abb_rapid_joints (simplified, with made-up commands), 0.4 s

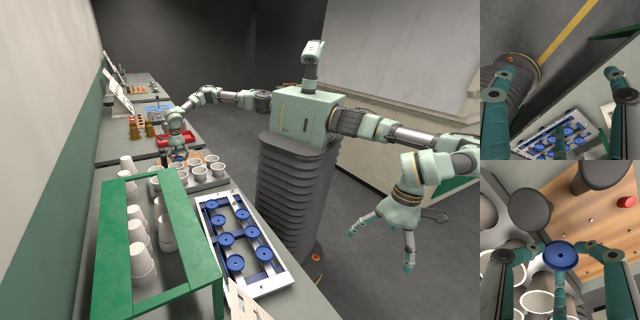R joints 80 85 -94 98 -120 90 -20, 372 -548 94, 0 -1 -100, -99 -11 0, 52, tips 0 -35 146, 29 17 146, -29 17 146. L joints 108 80 -102 111 -123 115 44, 386 456 220, 0 0 -100, 62 78 0, 142, tips 0 82 147, 71 -41 147, -71 -41 147. Torso joints 388. Base. Camera 972 426 708, -66 -57 -49, -66 75 2
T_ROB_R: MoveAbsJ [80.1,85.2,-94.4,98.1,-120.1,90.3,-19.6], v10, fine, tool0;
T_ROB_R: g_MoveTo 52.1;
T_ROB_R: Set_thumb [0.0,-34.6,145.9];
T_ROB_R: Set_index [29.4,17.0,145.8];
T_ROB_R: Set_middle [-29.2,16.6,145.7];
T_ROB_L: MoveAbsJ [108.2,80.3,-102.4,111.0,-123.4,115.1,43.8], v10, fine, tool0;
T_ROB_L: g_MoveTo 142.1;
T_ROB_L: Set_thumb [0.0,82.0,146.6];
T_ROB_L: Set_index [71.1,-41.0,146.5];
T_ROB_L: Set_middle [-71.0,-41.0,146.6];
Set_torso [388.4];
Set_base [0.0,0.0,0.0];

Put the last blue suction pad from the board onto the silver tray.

T_ROB_R: MoveAbsJ [89.8,81.8,-93.7,113.0,-124.9,104.7,-7.9], v300, fine, tool0;
T_ROB_R: g_MoveTo 37.5;
T_ROB_R: Set_thumb [0.0,-31.4,145.1];
T_ROB_R: Set_index [25.6,14.4,144.7];
T_ROB_R: Set_middle [-25.6,14.2,144.7];
T_ROB_L: MoveAbsJ [108.5,80.2,-102.7,110.9,-123.3,115.1,43.7], v10, fine, tool0;
T_ROB_L: Set_middle [-71.1,-41.0,146.5];
Set_torso [387.6];
